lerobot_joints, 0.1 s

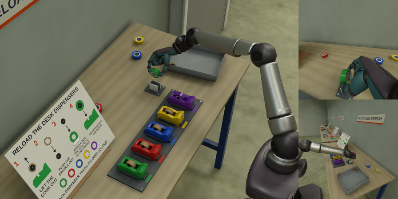R joints 43 52 33 59 27 53 -25, 707 -127 100, 0 64 -76, 100 0 0, 28, tips 15 17 124, 15 76 125, 6 45 63, -10 43 56, -22 42 51. Torso joints 565. Base. Camera -3 1179 1440, 35 -61 -72, -87 -50 0
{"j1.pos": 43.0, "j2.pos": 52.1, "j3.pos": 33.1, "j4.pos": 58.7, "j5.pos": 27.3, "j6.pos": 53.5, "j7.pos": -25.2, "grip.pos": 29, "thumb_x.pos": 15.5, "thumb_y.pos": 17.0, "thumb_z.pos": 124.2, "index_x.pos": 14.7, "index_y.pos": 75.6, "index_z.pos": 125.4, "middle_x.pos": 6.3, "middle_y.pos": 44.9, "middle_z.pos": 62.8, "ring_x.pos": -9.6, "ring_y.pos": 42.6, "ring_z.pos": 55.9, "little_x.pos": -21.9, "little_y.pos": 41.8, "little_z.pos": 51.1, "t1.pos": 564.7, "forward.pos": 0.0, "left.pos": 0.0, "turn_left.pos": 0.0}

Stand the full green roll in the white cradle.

{"j1.pos": 45.2, "j2.pos": 53.8, "j3.pos": 35.4, "j4.pos": 61.7, "j5.pos": 30.4, "j6.pos": 52.1, "j7.pos": -27.1, "grip.pos": 13, "thumb_x.pos": 16.3, "thumb_y.pos": 32.2, "thumb_z.pos": 121.5, "index_x.pos": 16.4, "index_y.pos": 60.6, "index_z.pos": 122.6, "middle_x.pos": 6.4, "middle_y.pos": 45.0, "middle_z.pos": 62.8, "ring_x.pos": -9.7, "ring_y.pos": 42.8, "ring_z.pos": 55.9, "little_x.pos": -21.5, "little_y.pos": 41.8, "little_z.pos": 51.0, "t1.pos": 564.7, "forward.pos": 0.0, "left.pos": 0.0, "turn_left.pos": 0.0}
